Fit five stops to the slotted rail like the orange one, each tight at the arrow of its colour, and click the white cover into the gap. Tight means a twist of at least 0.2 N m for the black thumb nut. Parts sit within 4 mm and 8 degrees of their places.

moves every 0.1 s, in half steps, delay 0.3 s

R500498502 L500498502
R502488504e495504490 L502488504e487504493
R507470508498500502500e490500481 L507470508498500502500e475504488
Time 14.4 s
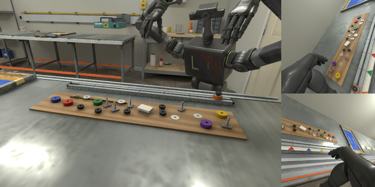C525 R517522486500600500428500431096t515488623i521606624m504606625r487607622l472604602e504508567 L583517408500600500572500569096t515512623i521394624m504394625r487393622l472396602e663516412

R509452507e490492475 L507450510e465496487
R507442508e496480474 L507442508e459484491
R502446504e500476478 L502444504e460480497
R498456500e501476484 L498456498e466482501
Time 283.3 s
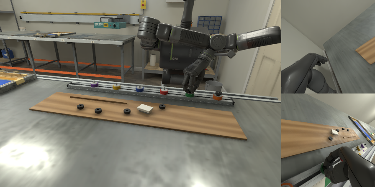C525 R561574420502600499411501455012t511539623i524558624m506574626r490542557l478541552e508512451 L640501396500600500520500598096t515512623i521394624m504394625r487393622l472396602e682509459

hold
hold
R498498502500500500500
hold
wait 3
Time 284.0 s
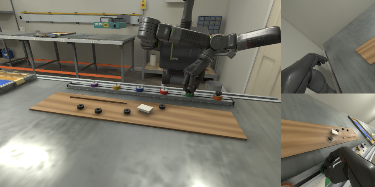C525 R561574420501600499411501455011t511539623i523558624m506574626r490542556l478541551e508512451 L640501396499600500520500598096t515512623i521394624m504394625r487393622l472396602e682509459

R496496506500496502500t504512496i499496499m500491498
R495496508502494504500t500501500i500501500m500499500
R495496508502492502500t500499500m500501500
R494496506502490500500t500498500i500501500m500502500
R494496506500490500500t500498500i499501500m500502500
R494496506500486500500t500498500i499502500m500503500
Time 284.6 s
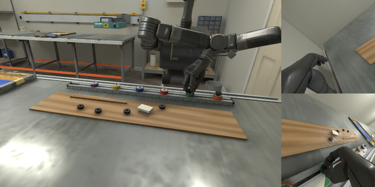C525 R561574420500600500412500452014t510538623i524560625m506575626r490542556l478541551e508512451 L640502396499600500519500598096t515512623i521394624m504394625r487393622l472396602e682510459

R494496504500462500500t502490500i500508500m500503499r500500503l500499502e479482508
R494496504500436500500t503489501i499509500m500500499r500499504l500498505e461462517
R494496504500420500500t503491501i499510500m500497499r500497504
R496498504500416500500t502495501i499505501m500495500r500499505e431500513
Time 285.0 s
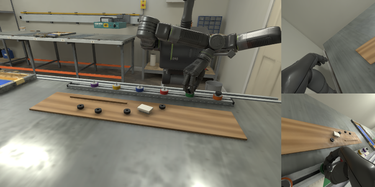C525 R561573421500600500417501444019t511536623i524562625m506578626r490542556l478541551e505510452 L640502396499600500520500598096t515512623i521394624m504394625r487393622l472396602e682509459

R498498502500416500500i500500501m500495500r500499505l500500502
R498498502500422500500t501499500m500495500
R498498502500450498500t501499500m500496500l501500502
R498498502498480498500r500500502
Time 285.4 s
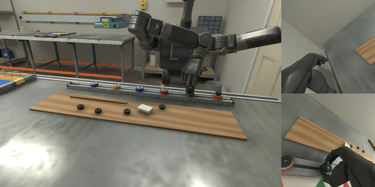C525 R560573421500600501459501409033t514525624i523572625m506575626r490540562l478539556e492507456 L640501396499600500520500598096t515512623i521394624m504394625r487393622l472396602e682509459

Rl501500502
hold
hold
R492496503500504500500t500505500i500494500m500495500
